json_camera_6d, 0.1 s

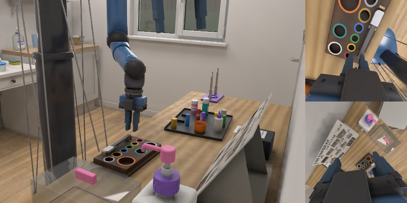R 65 -174 673, 9 97 21, -93 16 -34, 94. L -79 98 1119, -7 97 21, -94 -13 31, 20. Base. Camera 517, 4 -95 -30
{"right": {"position": [0.065, -0.174, 0.673], "rotation": [0.365, 0.167, -0.916, -0.927, 0.161, -0.340], "gripper": 0.094}, "left": {"position": [-0.079, 0.098, 1.119], "rotation": [-0.331, 0.179, -0.927, -0.941, -0.134, 0.310], "gripper": 0.020}, "base": [0.000, 0.000, 0.000]}

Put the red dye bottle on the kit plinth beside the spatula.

{"right": {"position": [0.065, -0.174, 0.673], "rotation": [0.365, 0.167, -0.916, -0.927, 0.161, -0.340], "gripper": 0.094}, "left": {"position": [-0.044, 0.084, 1.154], "rotation": [-0.180, 0.196, -0.964, -0.982, -0.090, 0.165], "gripper": 0.020}, "base": [0.000, 0.000, 0.000]}
